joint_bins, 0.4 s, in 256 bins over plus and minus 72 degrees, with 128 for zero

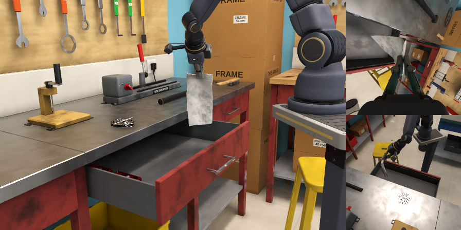R joints -27 24 12 116 108 -43 -151, 540 160 297, 61 -28 -75, 68 -31 67, 3. Camera -540 479 438, 95 -19 -25, -20 -98 -3

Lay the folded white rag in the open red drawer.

126 153 123 110 134 115 147 0
